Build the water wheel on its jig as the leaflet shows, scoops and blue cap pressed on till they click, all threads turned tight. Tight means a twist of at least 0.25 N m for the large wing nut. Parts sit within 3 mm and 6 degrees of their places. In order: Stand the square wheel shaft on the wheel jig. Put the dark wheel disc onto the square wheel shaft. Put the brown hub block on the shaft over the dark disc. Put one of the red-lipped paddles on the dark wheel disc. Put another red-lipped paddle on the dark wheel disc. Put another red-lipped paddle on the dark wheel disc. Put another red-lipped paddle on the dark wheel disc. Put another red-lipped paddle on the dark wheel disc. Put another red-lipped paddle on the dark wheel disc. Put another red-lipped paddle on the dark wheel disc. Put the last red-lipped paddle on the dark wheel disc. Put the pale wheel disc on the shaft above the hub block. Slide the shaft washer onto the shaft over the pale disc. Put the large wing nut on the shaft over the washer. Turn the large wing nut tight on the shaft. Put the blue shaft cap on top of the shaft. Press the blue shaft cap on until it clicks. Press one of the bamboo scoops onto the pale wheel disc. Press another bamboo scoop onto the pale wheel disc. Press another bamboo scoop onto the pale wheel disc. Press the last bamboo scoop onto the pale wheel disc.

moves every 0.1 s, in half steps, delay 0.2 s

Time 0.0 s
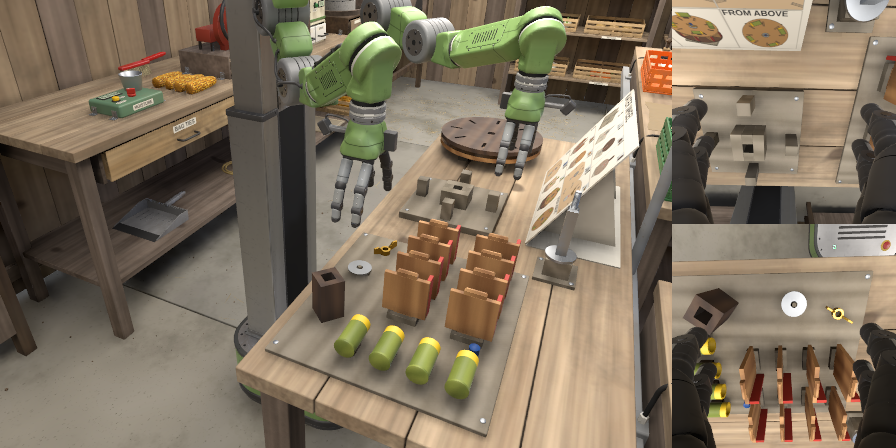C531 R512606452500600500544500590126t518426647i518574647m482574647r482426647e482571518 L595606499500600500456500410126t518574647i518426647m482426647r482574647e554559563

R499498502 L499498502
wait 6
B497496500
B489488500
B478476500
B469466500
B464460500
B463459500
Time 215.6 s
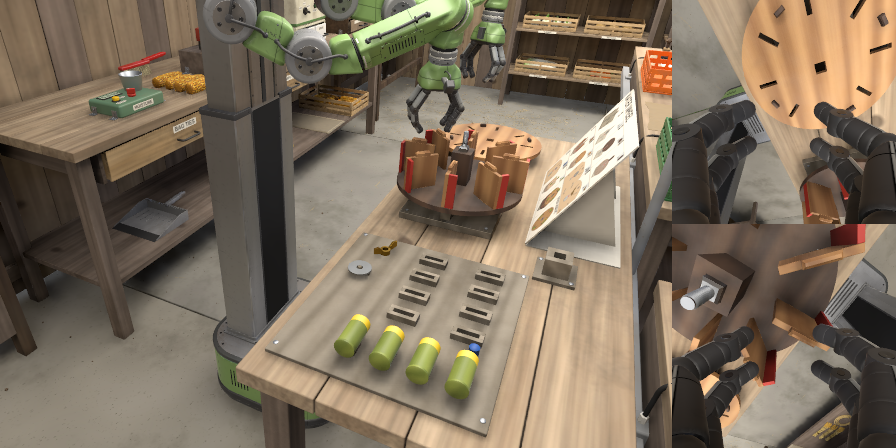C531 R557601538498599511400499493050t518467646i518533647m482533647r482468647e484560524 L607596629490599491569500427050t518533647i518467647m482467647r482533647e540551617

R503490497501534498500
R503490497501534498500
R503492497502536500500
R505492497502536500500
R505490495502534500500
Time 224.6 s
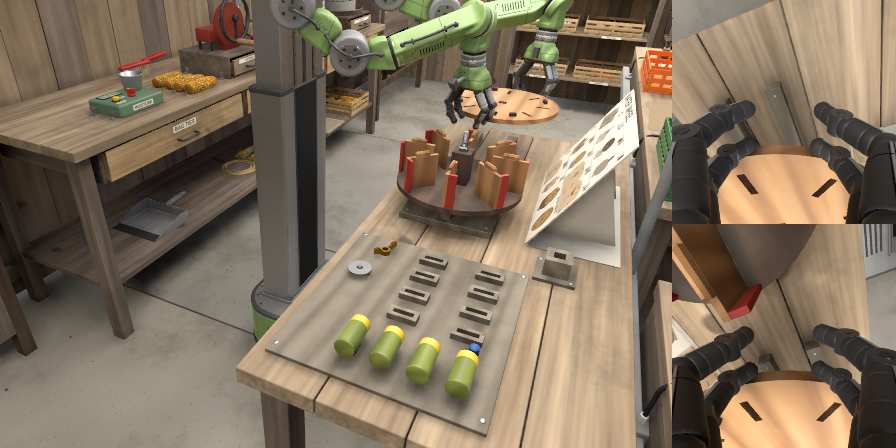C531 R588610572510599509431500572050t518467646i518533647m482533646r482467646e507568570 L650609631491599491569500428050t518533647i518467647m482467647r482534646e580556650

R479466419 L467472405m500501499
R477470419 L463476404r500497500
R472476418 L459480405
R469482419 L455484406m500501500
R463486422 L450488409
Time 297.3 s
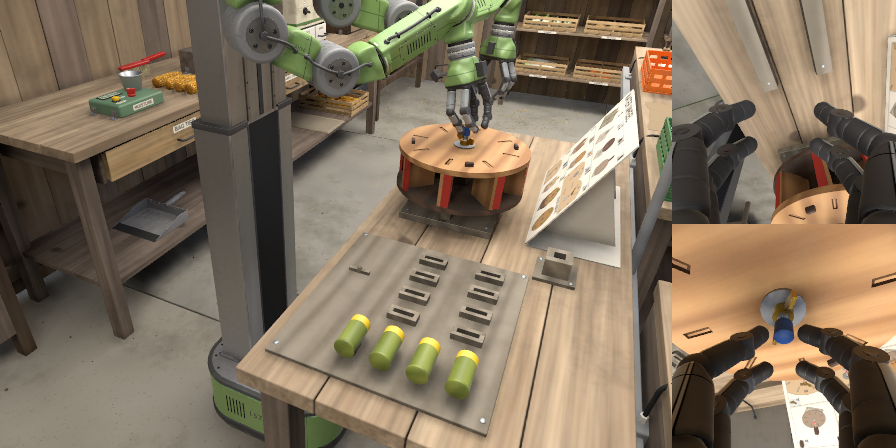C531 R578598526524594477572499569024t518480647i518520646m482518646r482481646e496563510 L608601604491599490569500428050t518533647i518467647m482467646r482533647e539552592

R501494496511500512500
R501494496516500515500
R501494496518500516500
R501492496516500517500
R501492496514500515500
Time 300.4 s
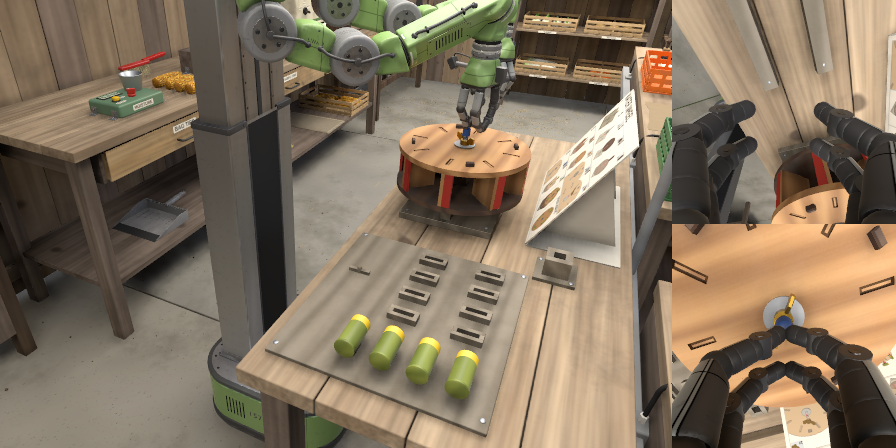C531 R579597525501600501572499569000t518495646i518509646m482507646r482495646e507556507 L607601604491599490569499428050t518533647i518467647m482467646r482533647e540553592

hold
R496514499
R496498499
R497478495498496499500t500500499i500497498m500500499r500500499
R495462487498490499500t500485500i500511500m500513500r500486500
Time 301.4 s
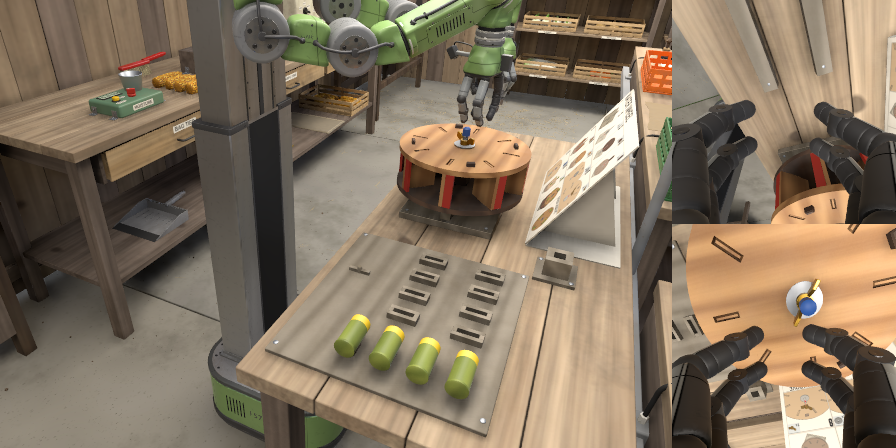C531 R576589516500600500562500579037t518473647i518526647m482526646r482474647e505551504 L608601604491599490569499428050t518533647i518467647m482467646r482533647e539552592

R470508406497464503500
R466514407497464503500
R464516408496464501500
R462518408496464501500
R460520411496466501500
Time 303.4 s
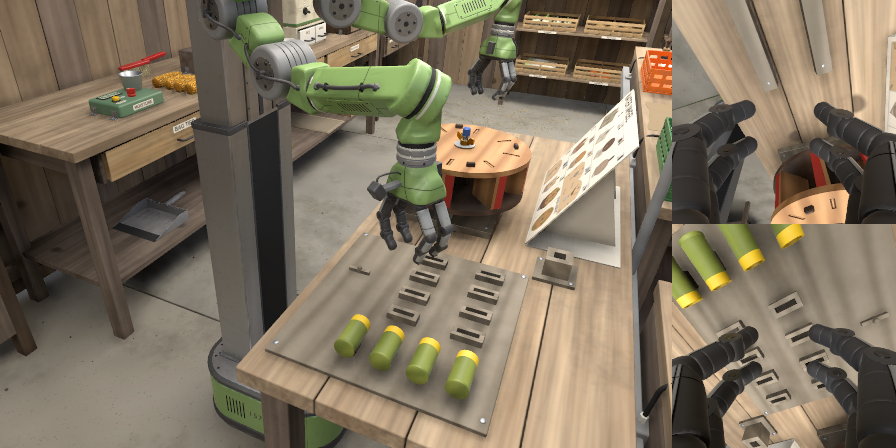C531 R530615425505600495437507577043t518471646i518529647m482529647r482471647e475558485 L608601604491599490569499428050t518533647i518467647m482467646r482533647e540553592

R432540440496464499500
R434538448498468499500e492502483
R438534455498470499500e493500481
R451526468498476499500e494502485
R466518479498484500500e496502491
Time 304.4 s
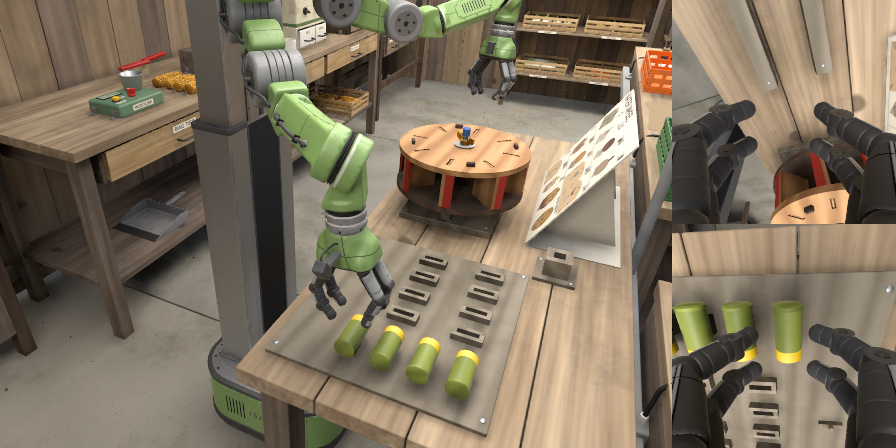C531 R507629404509600496411510544043t518471646i518529647m482529647r482471647e472560478 L608601603491599490569500428050t518533647i518467647m482467646r482533647e540553592

R498502500
R498514500
R498530500
R499540502
R500540500
R500536500
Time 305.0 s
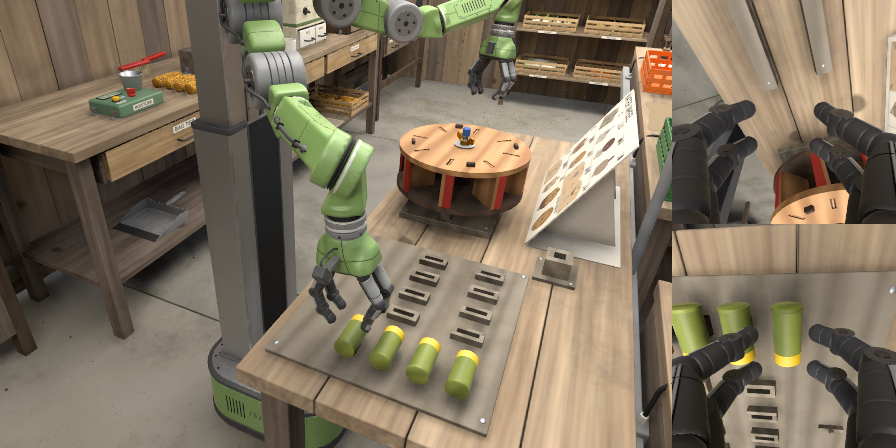C531 R507633405509600496411510544043t518471646i518529647m482529647r482471647e472561478 L608601604491599490569500428050t518533647i518467647m482467646r482533647e540553592

R498530500
R496518501
hold
hold
Rt500502500i500497500m500497500r500503500
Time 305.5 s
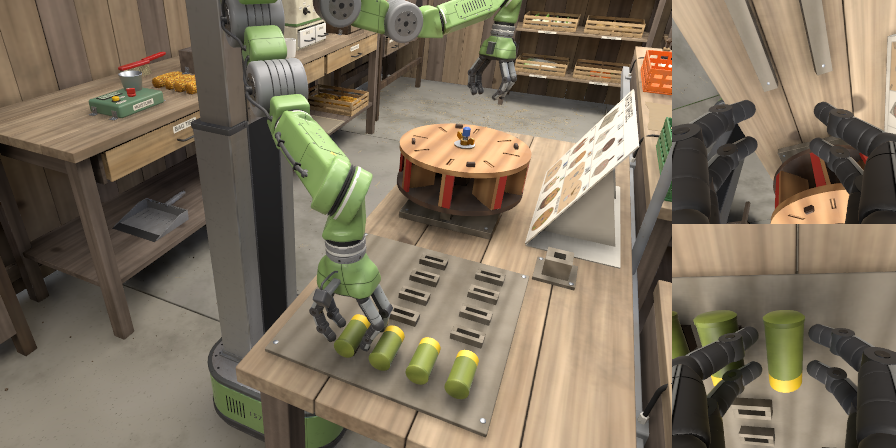C531 R507642404509600496411510544043t518471646i518529647m482529647r482471647e472564477 L608601603491599490569500428050t518533647i518467647m482467646r482533647e540553592

Rt500505500i500495500m500495500r500506500
Ri500495500m500495500
Rt500504500i500495500m500495500r500506500
Rt501500500i500499500m500499500r500502500
Rt500507498i500489497m500489497r500511497
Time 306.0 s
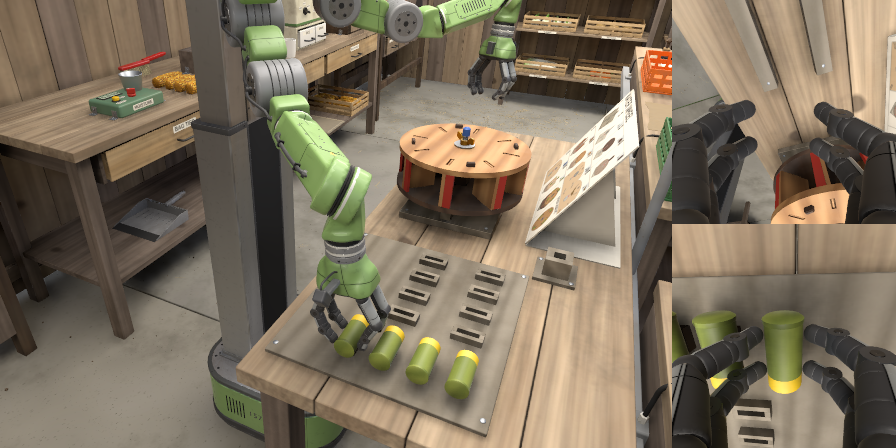C531 R507642404509600496411510544034t518475646i518525647m482525647r482476647e472564477 L608601604491599490569500428050t518533647i518467647m482467646r482533647e540553592

Rt500515495i500478492m500478492r500522491
Rt500521492i500470487m500470487r500531486
Rt500518493i500473488m500472488r500528487
Rt500516494i500475489m500474489r500526489
Rt500515494i500477490m500476490r500523490
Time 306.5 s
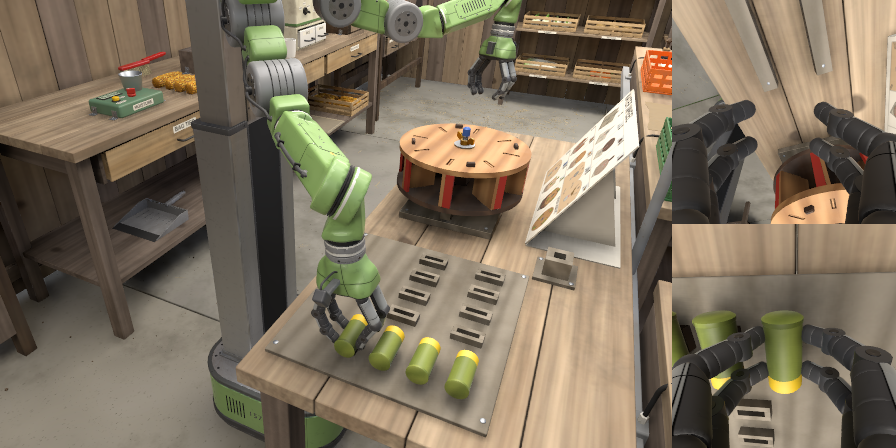C531 R507642404509600496411510544027t518479646i518521646m482522646r482479646e472564477 L608601604491599490569500428050t518533647i518467647m482467646r482533647e540553592

Rt500514495i500478491m500477491r500522491
Rt500513495i500479491m500478491
Ri500479492r500521492
R500492500i500480492m500479492
R500484500
R498480500
R499478502498498499500
R503472503500494500500
R511464510500490500500
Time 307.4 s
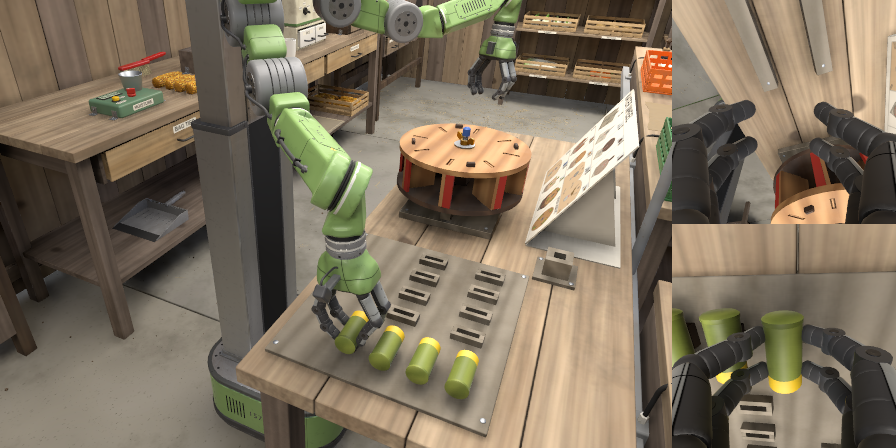C531 R507639404509600496411510544027t518478646i518521646m482522646r482479646e472563477 L608601603491599490569500428050t518533647i518467647m482467646r482533647e540553592

R528452522500484500500
R543444535500478500500
R556440546502472500500
R565440557502470501500
R568442562502470500500
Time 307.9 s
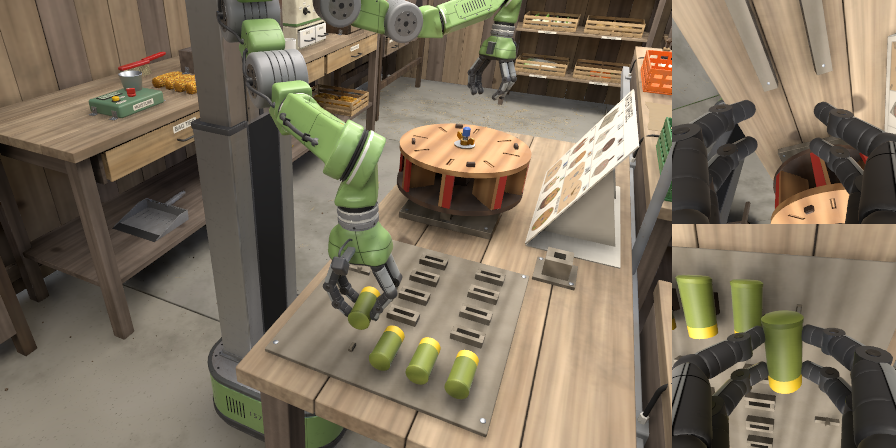C531 R513628409510599496406510533027t518478646i518521646m482522646r482479646e472560480 L608601603491599491569500428050t518533647i518467647m482467646r482533647e540553592

R569448564502470500500
R567452566500468500500e512492509
R568454570502468500500e514500507
R566456573502470500500e517498504
R565458573502470500500e521498503 Le502498500
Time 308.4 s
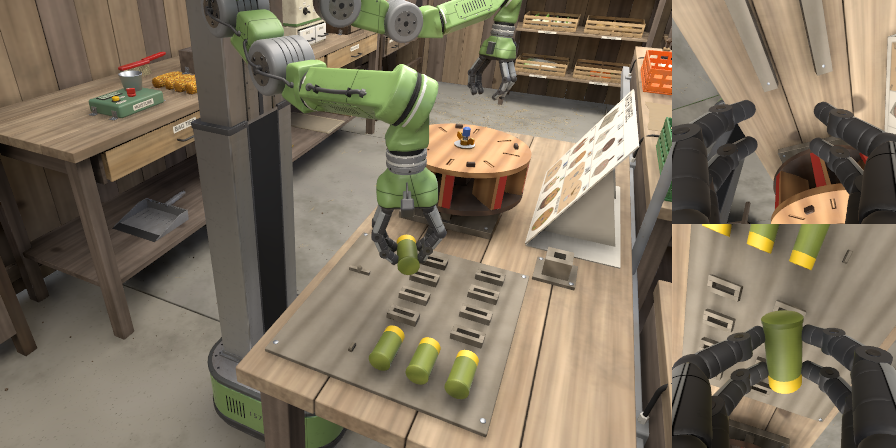C531 R531614426509600499401509505027t518478646i518521646m482522646r482479646e475556484 L608601604491599490569500428050t518533647i518467647m482467646r482533647e540553592

R563460576502470500500e523498503 Le500496500
R563462577502470500500
R560464580502470500500
R557466583500468500500
R555470586500470500500
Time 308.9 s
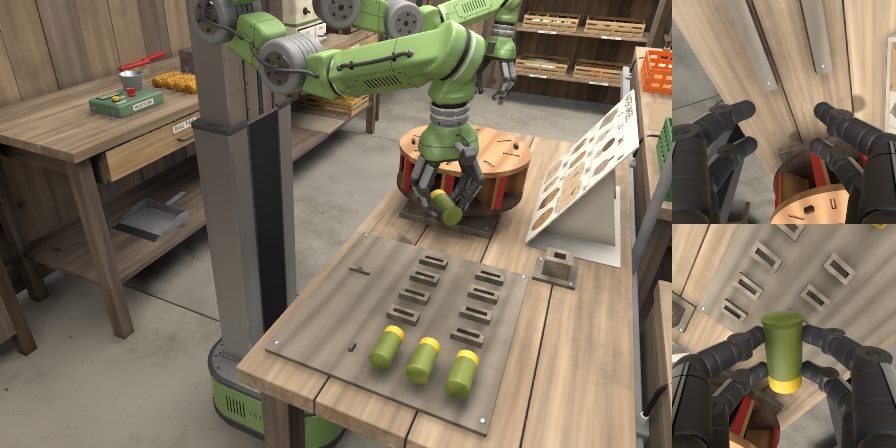C531 R549603446508600502403509477027t518478646i518521646m482522646r482479646e480555486 L608601604491599490569500428050t518533647i518467647m482467646r482533647e540553592

R553472586502470500500
R552474590502470500500
R548474591502470500500
R545478594502470500500
R542480593502470500500
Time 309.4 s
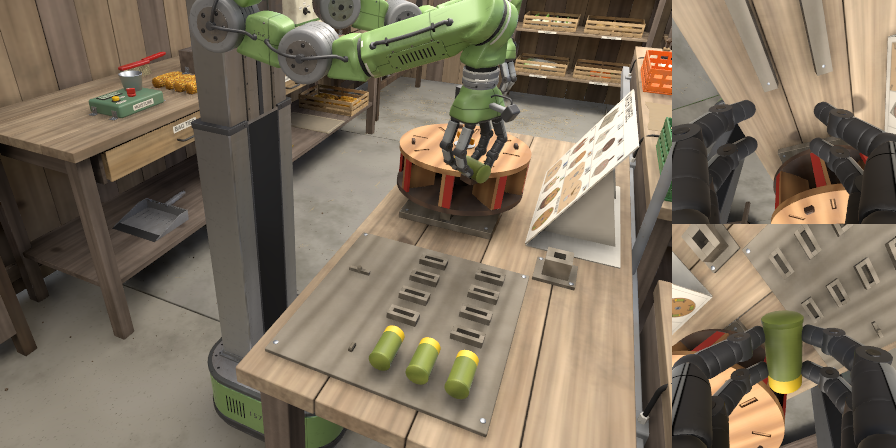C531 R564595470507600504414508450027t518479646i518521646m482522646r482479646e488550489 L608601604491599490569500428050t518533647i518467647m482467646r482533647e540553592

R539482596502468500500
R534486599500470500500
R530490602500470498500
R526492601501470498500
R522494602502470500500
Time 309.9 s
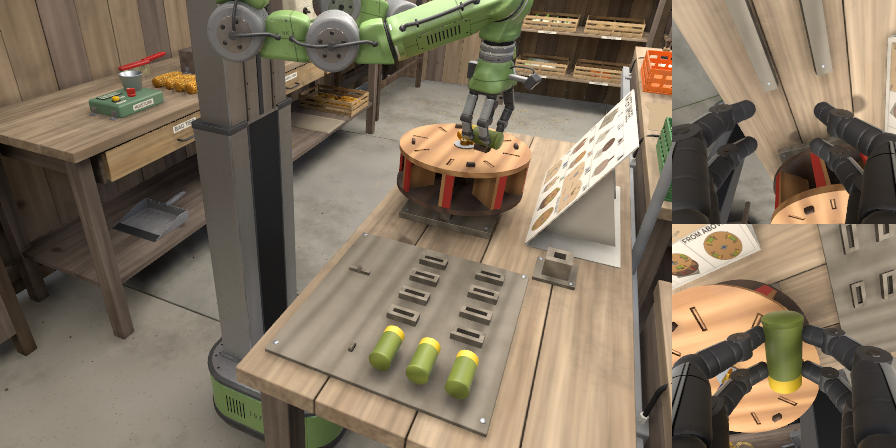C531 R576590497504600505431507428027t518479646i518521646m482522646r482479646e498546495 L608601604491599490569500428050t518533647i518467647m482467646r482533647e540553592

R516498603502470500500
R512502604502470500500
R506506605502470500500
R500512603501470498500
R493516602501470498500
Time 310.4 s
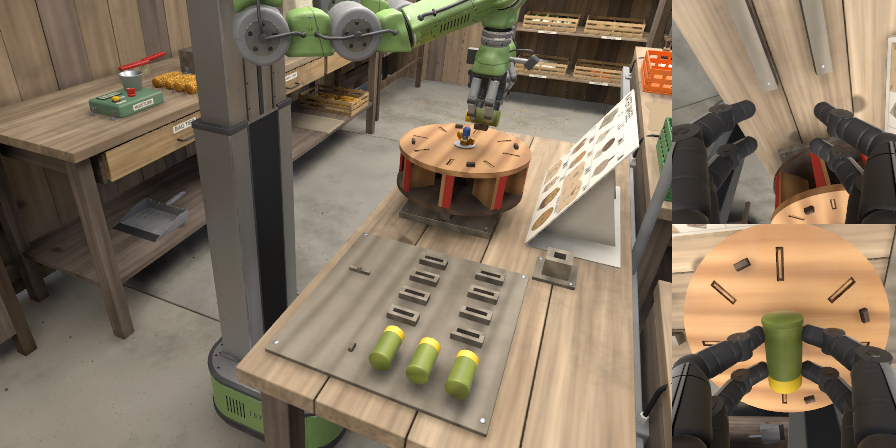C531 R582589525502600506455507411027t518479646i518521646m482522646r482479646e507544505 L608601604491599490569500428050t518533647i518467647m482467646r482533647e539553592

R488520595500472500500
R483522584500474500500
R484522561501480498500
R486518538501486498500
R492512516
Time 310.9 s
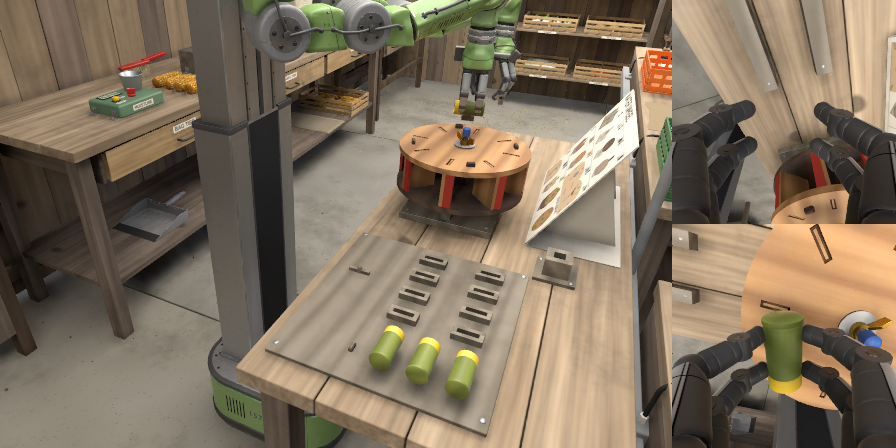C531 R581594552500600506480506402027t518479646i518521646m482522646r482479646e511543517 L608601604491599490569500428050t518533647i518467647m482467646r482533647e539553592

hold
hold
R498498499502500500500
hold
hold
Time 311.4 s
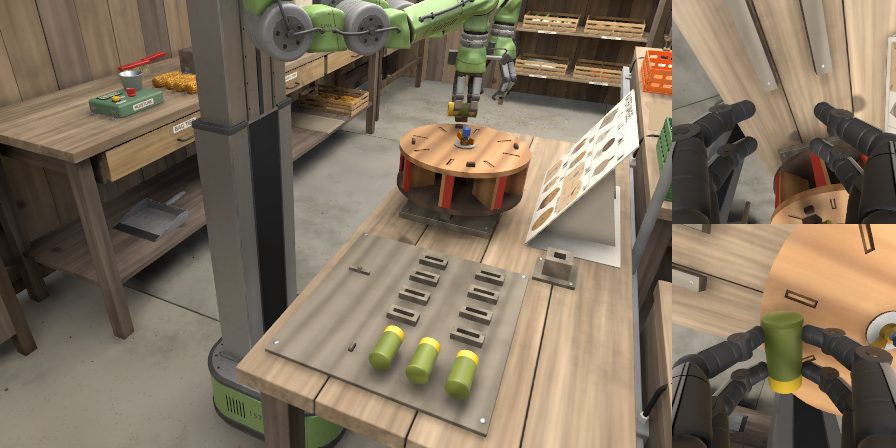C531 R579597557500600506486506401027t518479646i518521646m482522646r482479646e510545519 L608601604491599490569500428050t518533647i518467647m482467646r482533647e539553592

hold
hold
R495498497
R495498495
Ri499479492r499520493
hold
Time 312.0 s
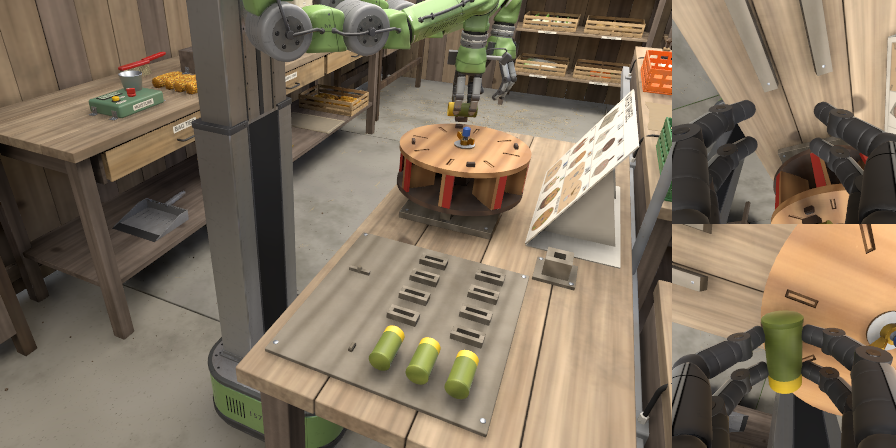C531 R579597557501600507487507401027t518479646i518521646m482522646r482479646e510545519 L608601604491599490569500428050t518533647i518467647m482467646r482533647e539553592

hold
R496502501
R494508501500498500500
R494512499
R496512499
R496510499
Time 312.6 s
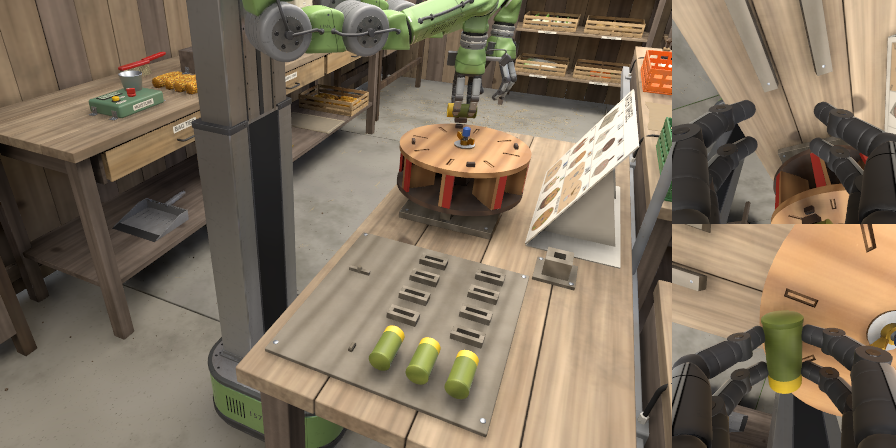C531 R579598557500600507487507401027t518478646i518521646m482522646r482479646e510545519 L608601604491599490569500428050t518533647i518467647m482467646r482533647e539553592

R498508499
R498506499
hold
hold
hold
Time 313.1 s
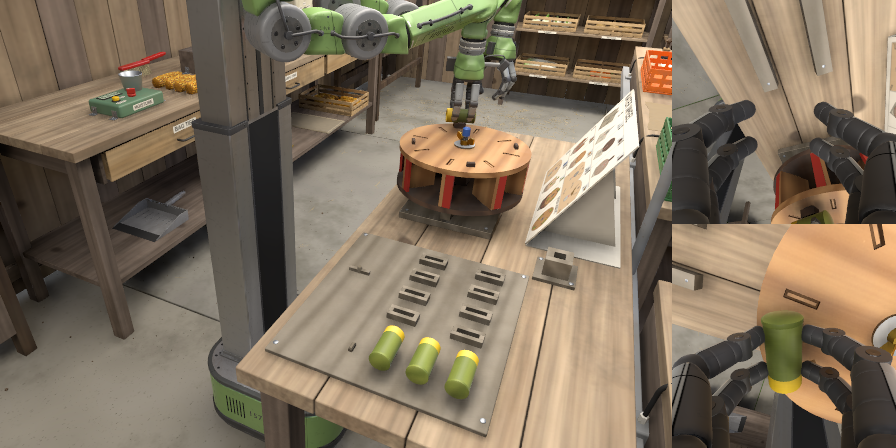C531 R579601557500600507487507401027t518478646i518521646m482522646r482479646e510547518 L608601604491599490569499428050t518533647i518467647m482467646r482533647e539553592

R496504499
R496510499
R498514499
R498520499
R495524497
R497526497498500500500m499478491r499521492
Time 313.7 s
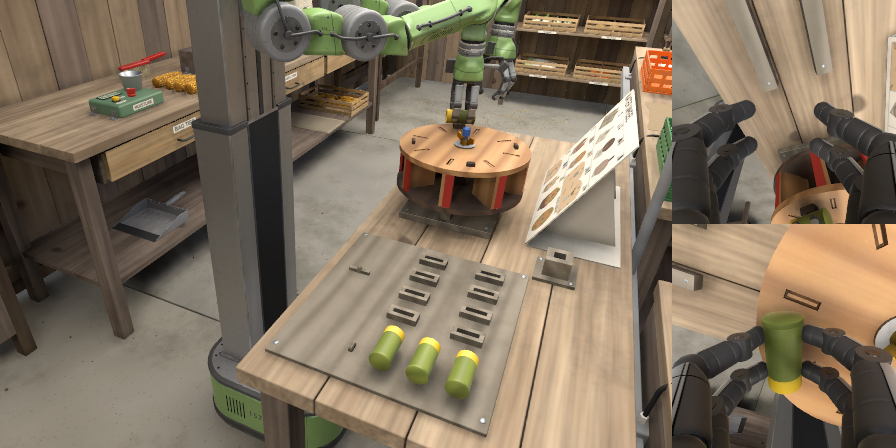C531 R579602557501600507488507401027t518478646i518521646m482522646r482479646e510548518 L608601604491599490569499428050t518533647i518467647m482467646r482533647e540553592

R497518497t500515495i500478491m500477491r500524490
R497506497t500516494i500476490m500475490r500526489
R497498497t500518493i500474488m500473489r500528488
R497490497
R495490497
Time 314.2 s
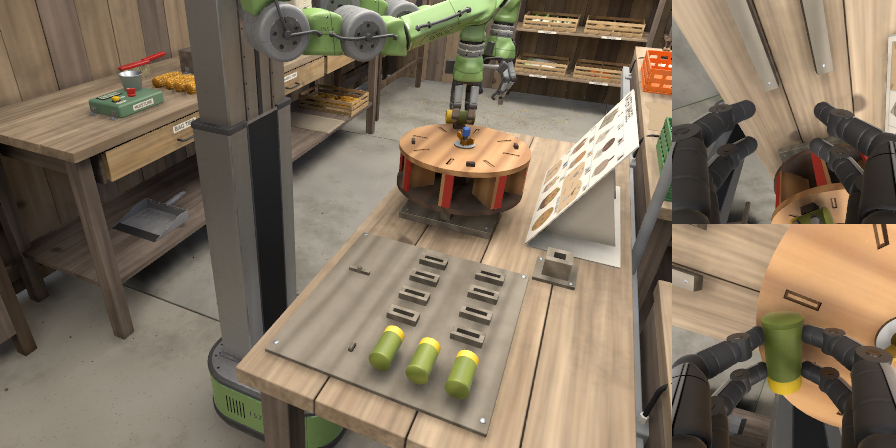C531 R579602557501600507487507401027t518478645i518521646m482521646r482479646e510548519 L607601604491599490569499428050t518533647i518467647m482467646r482533647e540553592

R496490499
Rt500517494i500475489m500474489r500526489
hold
Rt500516494i500476490m500475490r500525490
R492496500500494500500
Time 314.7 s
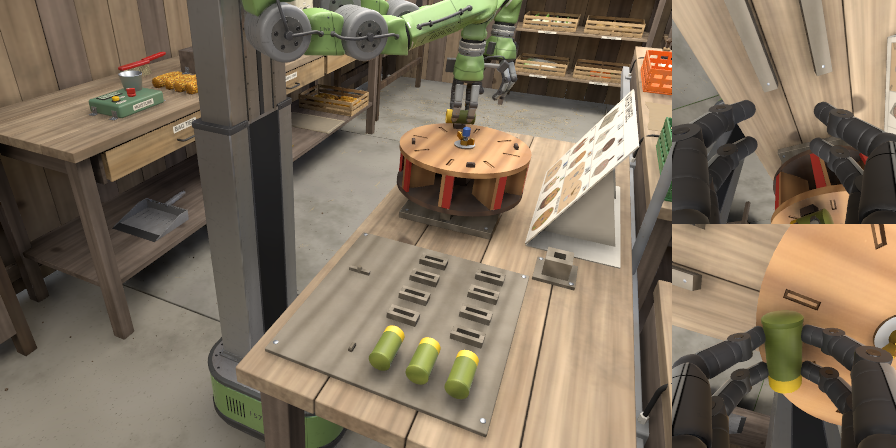C531 R579601557500600506487506401026t518479645i518521646m482521646r482479646e509547518 L608601604491599490569500428050t518533647i518467647m482467646r482533647e539553592

R488500501500492500500t500511496i500482493m500482493r500518493
R490500500500494500500t500504499i500494498m500494498r500507498
Rt500499500i500501500m500501500r500500499
Rt500499500i500501500m500501500r500499500
Rt500499500i500501500m500502500r500499500
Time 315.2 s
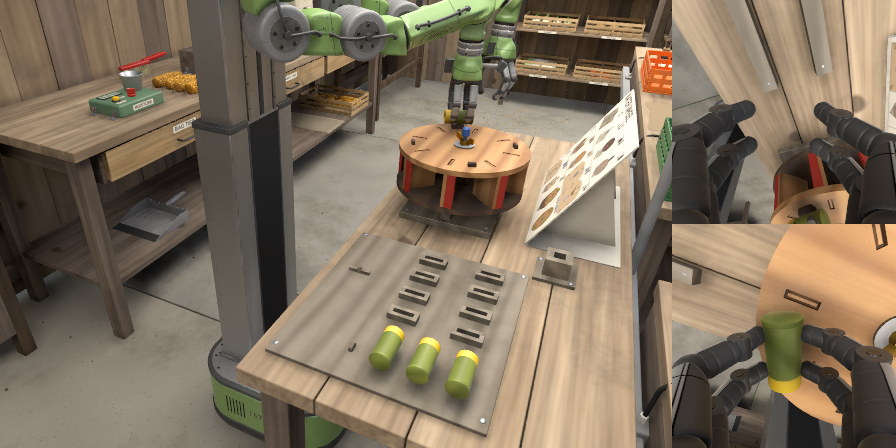C531 R577602557500600506491506401028t518478646i518521646m482522646r482478646e509547518 L608601604491599490569500428050t518533647i518467647m482467646r482533647e539553592

Rt500498500i500502500m500502500r500499500
Rt500495500i500506500m500505500r500494500
Rt500494500m500505500r500494500
Rt500496500
Ri500502500m500502500
R498496499
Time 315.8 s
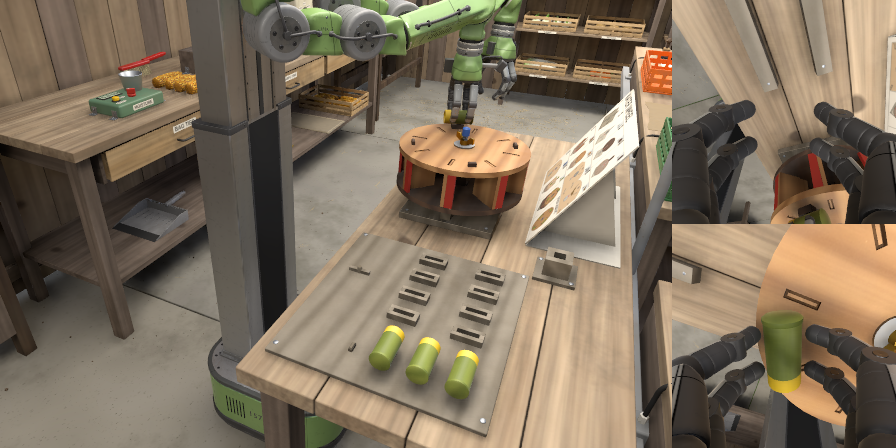C531 R577602557500600506492506401040t518472646i518528646m482527646r482472646e509547518 L608601604491599490569500428050t518533647i518467647m482467646r482533647e539553592

R498482499
R498468499t500499500
R496464493500502500500t500500501
R494468485500506500500
R493476463500512500500
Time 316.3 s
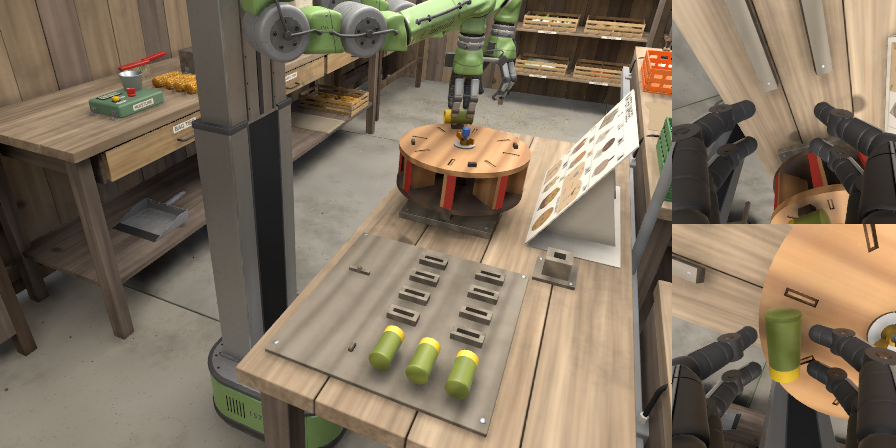C531 R577597557500600506492506401044t518470646i518529646m482529646r482470646e509546518 L608601604491599490569500428050t518533647i518467647m482467646r482533647e539553592

R492484438500520500500
R488492414500528500500
R484498399500532500500
R481502394500534500500
R479506394500534500500
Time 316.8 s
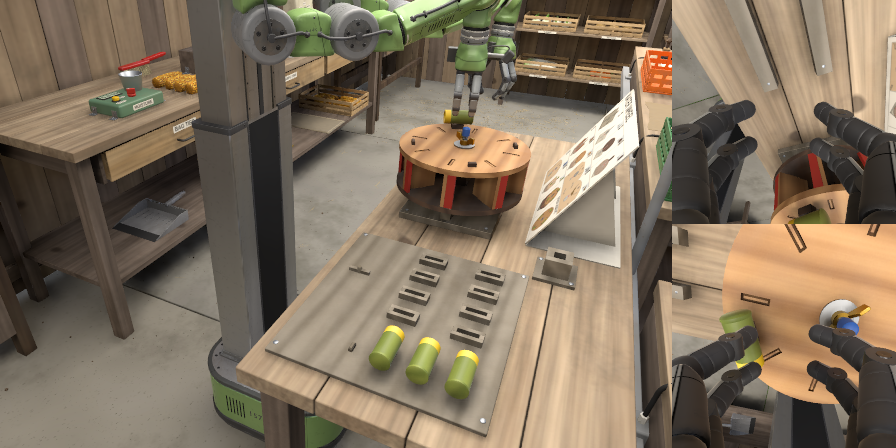C531 R576593542502600507474507404043t518470647i518529646m482529646r482470646e505546512 L608601604491599490569499428050t518533647i518467647m482467646r482533647e539553592

R477510394500534500500
R477512394500534500500
R475514395499534502500
R473516393499534502500
R471518394500534500500
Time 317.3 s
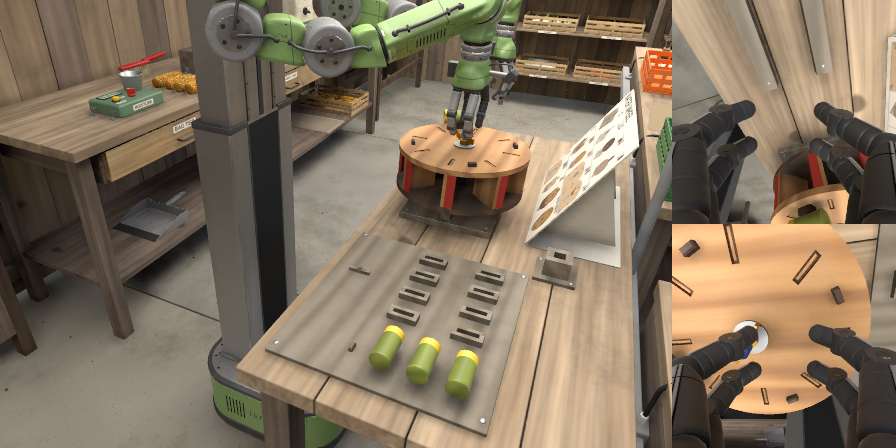C531 R571595513504600507445509417043t518470647i518529646m482529646r482470646e494551500 L608601604491599490569499428050t518533647i518467647m482467646r482533647e540553592

R469520396500534500500
R467520397498534500500
R465522397498534500500
R466522399498534500500
R464522400498534499500
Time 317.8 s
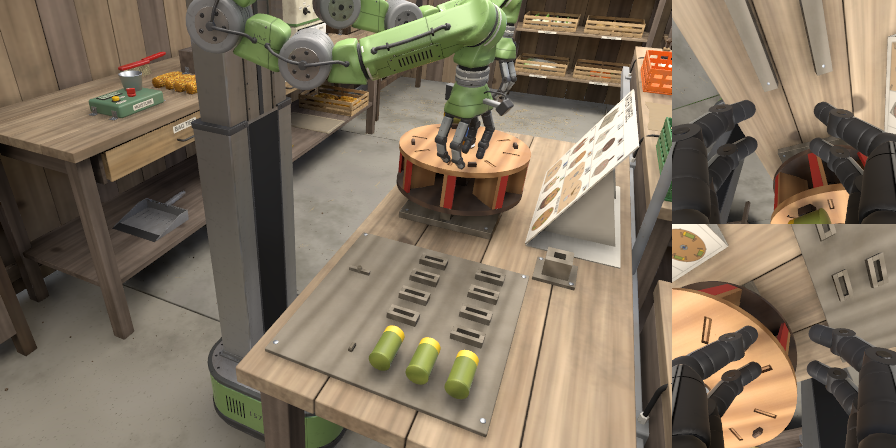C531 R563600485506600506421509439043t518470647i518529646m482529646r482470646e486555493 L608601604491599490569499428050t518533647i518467647m482467646r482533647e540553592

R462524400498534499500
R461526402498534500500
R459526403500534500500
R458526401500534500500
R457528405498534500500
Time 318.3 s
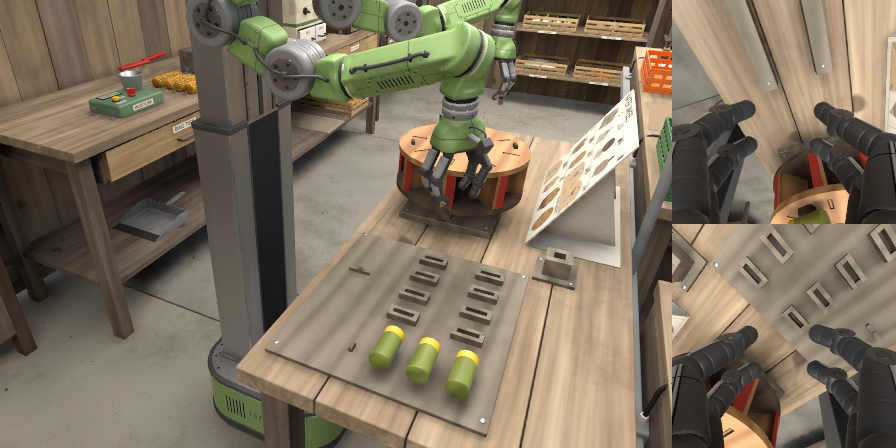C531 R554607458508600504406509467043t518470647i518529646m482529646r482470646e481559489 L608601604491599490569499428050t518533647i518467647m482467646r482533647e540553592

R455530406498534500500
R451530407498534499500
R452530409498534499500
R448532410498534500500
R448532412498534500500
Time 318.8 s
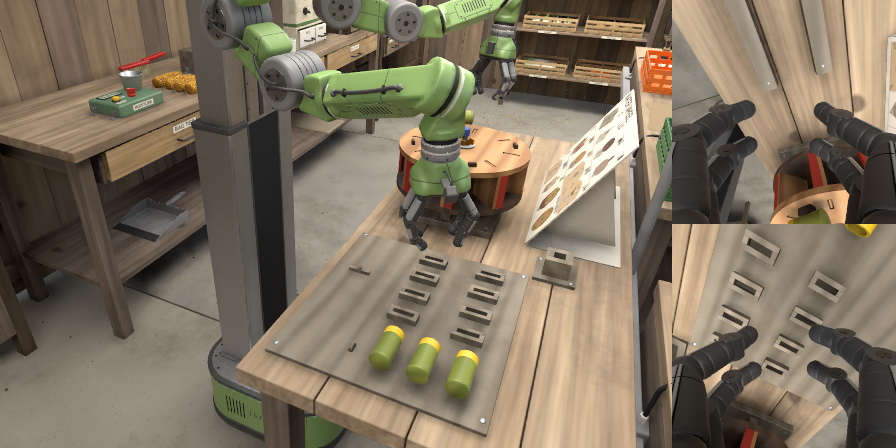C531 R542615432510600501400510499043t518470647i518529646m482529646r482470646e479562483 L608601604491599490569499428050t518533647i518467647m482467646r482533647e540553592

R446534412498534500500
R443534415498534500500
R445532423498532499500
R449530432498530499500
R459524448498524500500
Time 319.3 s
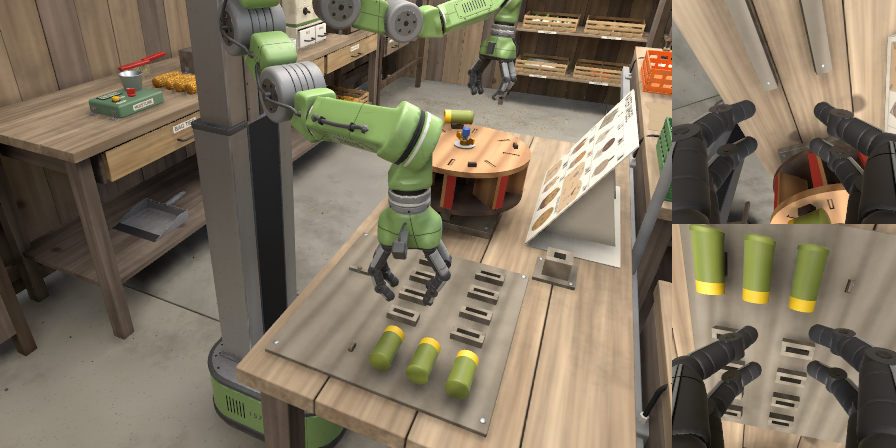C531 R528624408510600498405510530043t518470647i518529646m482529646r482470646e480565474 L608601603491599490569499428050t518533647i518467647m482467646r482533647e540553592

R472518468498514500500
R484508485498506500500
R495502497498502500500
hold
hold
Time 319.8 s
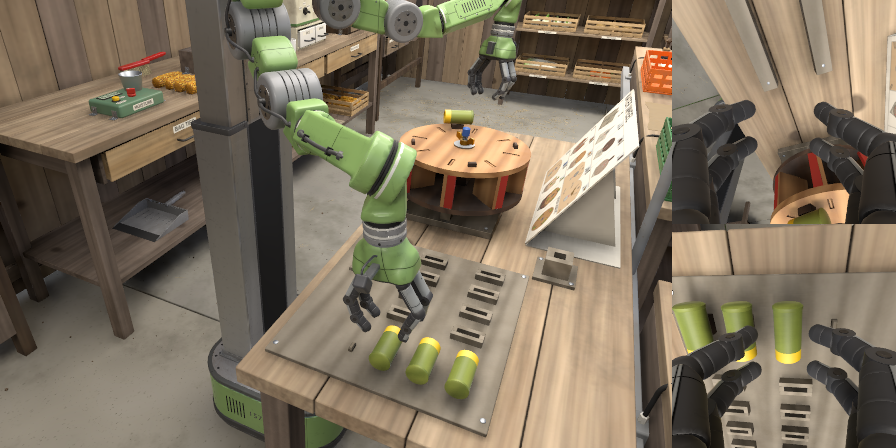C531 R520630397509599496411510544043t518470647i518529646m482529646r482470646e479566468 L608601603491599490569500428050t518533647i518467647m482467646r482533647e540553592

hold
R498498500
R499498502
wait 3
R499514502
R499530502
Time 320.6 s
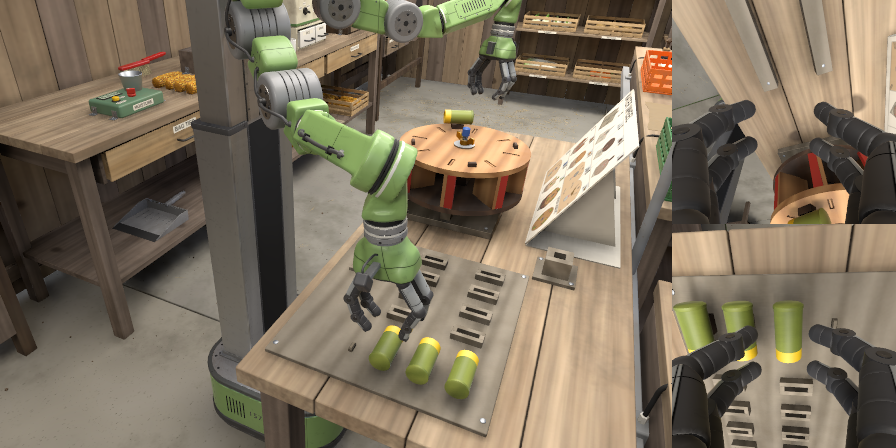C531 R520629398509599496411510544043t518470647i518529646m482529646r482470646e479566469 L608601603491599490569500428050t518533647i518467647m482467646r482533647e540553592

R498540500
R498540500
R499538502
R498530500
R498518500
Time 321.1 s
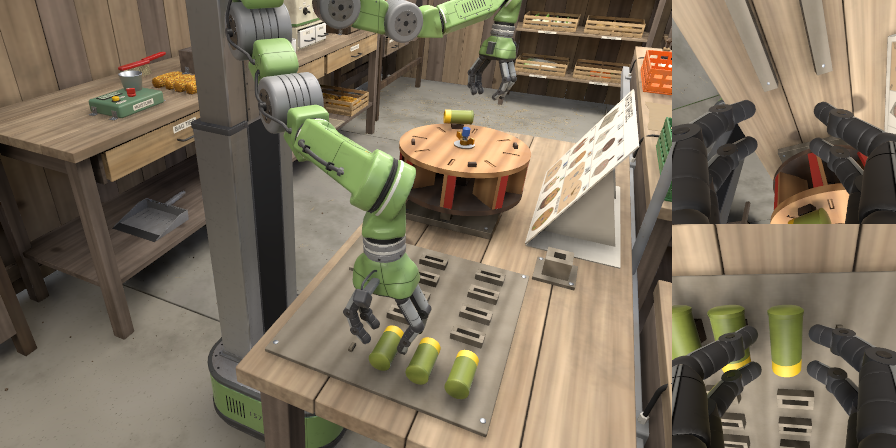C531 R520637398509599496411510544043t518470647i518529646m482529646r482470646e479568469 L608601603491599490569500428050t518533647i518467647m482467646r482533647e540553592

hold
hold
Rt500504499i500498500m500498500r500502500
Rt500506499i500496500m500496500r500505500
Rt500505500
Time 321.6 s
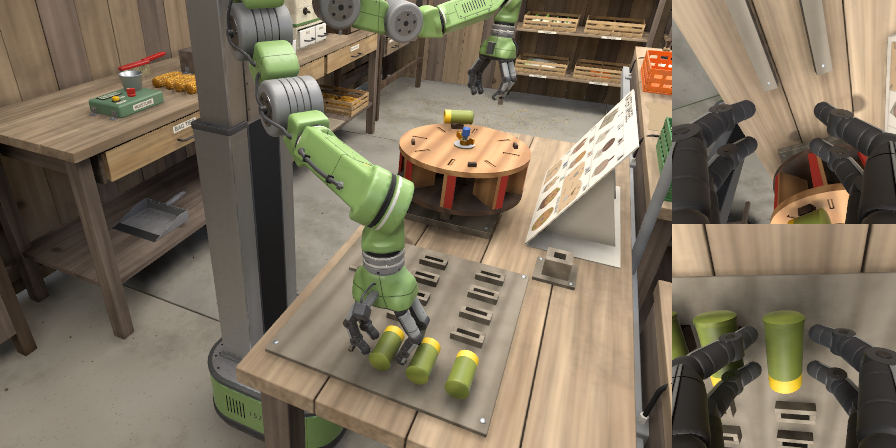C531 R520642398509599496411510544043t518470647i518529646m482529646r482470646e479569468 L608601603491599490569500428050t518533647i518467647m482467646r482533647e540553592

Rt500504500i500496500m500496500r500505500
Rt500504500i500496500m500496500r500504500
Ri500496500m500496500r500504500
Rt500504499i500494499m500494499r500506499
Rt500514495i500480493m500480493r500520493
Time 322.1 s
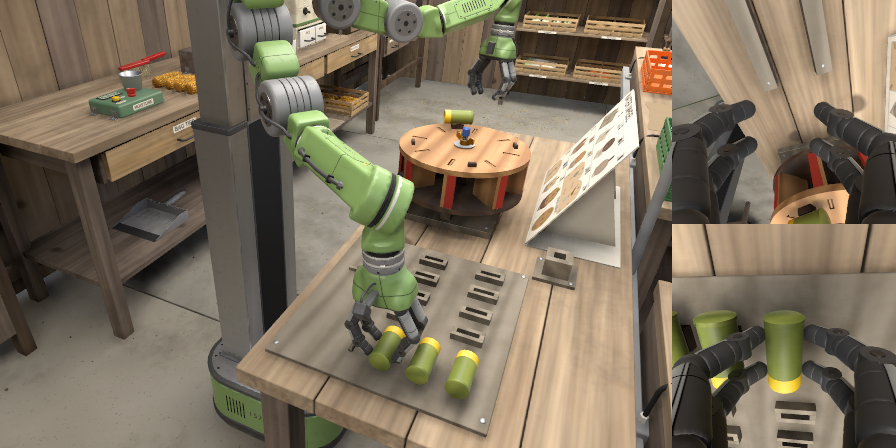C531 R520642398509599496411510544030t518478647i518524646m482523646r482477647e479569468 L608601603491599490569500428050t518533647i518467647m482467646r482533647e540553592

Rt500522490i500469486m500469486r500531485
Rt500519492i500473488m500473488r500527488
Rt500516494i500477491m500477491r500523491
Rt500514495i500478492m500478492r500520492
Rt500513495i500479492m500479492
R499498502i500480492m500480492r500519493
R499492502t500513496i500480493m500481493r500518494
R498484500t500512496
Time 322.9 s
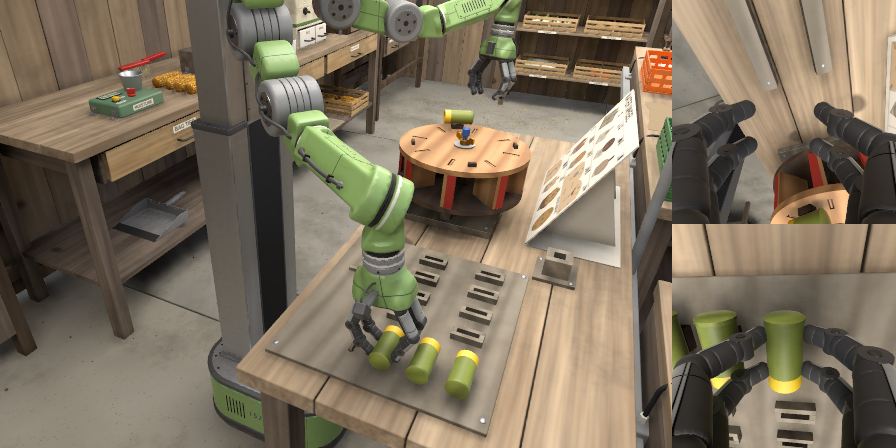C531 R520642398509599496411510544027t518480646i518522646m482522646r482479646e479569468 L608601604491599490569500428050t518533647i518467647m482467646r482533647e540553592

R498480500
R500478500i500482493m500482493r500517493
R501474504t500512496i500483494m500483494r500517494
R506466509500498500500t500511496r500516494
R516456525500496500500
